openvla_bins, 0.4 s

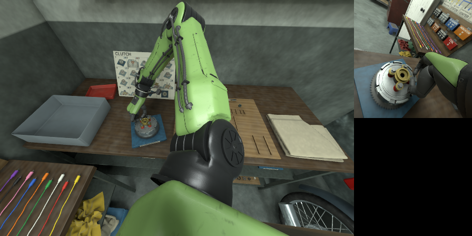R -202 7 651, -1 64 76, -64 59 -50, 5, tips 18 33 107, 18 62 108, 6 44 74, -10 40 66. Base. Head -66 52. Camera 610, 0 -61 -79

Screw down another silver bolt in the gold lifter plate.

128 128 128 138 97 87 13 128 128 128 128 128 128 128 128 129 128 128 128 128 128 128 128 128
